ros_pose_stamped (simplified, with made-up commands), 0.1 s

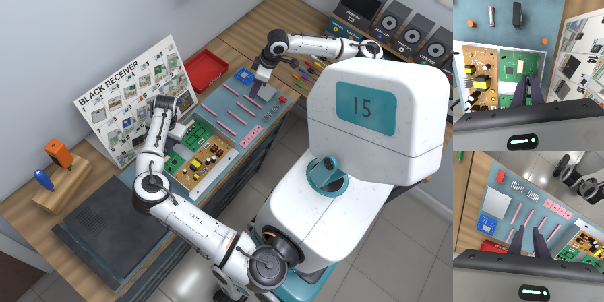R 456 -306 144, 8 4 -100, -38 92 0, 24. L 547 61 46, 0 0 -100, 95 30 0, 11. Base. Camera 108 455 1109, 23 -44 -87, -75 -65 14
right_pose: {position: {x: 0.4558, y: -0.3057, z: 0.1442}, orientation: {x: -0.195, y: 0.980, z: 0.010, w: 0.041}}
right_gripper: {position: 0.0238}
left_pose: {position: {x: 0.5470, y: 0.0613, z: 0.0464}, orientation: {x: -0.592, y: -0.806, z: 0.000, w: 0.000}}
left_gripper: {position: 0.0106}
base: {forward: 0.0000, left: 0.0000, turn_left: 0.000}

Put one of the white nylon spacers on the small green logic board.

right_pose: {position: {x: 0.4560, y: -0.3057, z: 0.1440}, orientation: {x: -0.195, y: 0.980, z: 0.010, w: 0.041}}
left_pose: {position: {x: 0.5470, y: 0.0615, z: 0.0456}, orientation: {x: -0.592, y: -0.806, z: 0.000, w: 0.001}}
left_gripper: {position: 0.0256}
base: {forward: -0.0001, left: 0.0000, turn_left: 0.000}
